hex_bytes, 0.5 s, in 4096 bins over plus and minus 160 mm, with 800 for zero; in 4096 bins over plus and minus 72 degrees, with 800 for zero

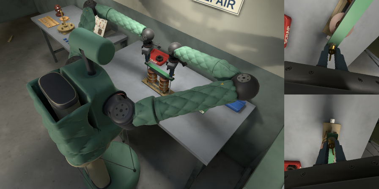R 201 874 997, 0 100 0, -45 0 -89, 17. L 34 874 1175, 0 100 0, -46 0 -89, 17. Base. Camera 1092, -1 74 68, 100 1 0

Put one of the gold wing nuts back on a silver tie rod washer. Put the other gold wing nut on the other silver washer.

7F97F6873800800800FFF8127F9854800800800FFF800800800
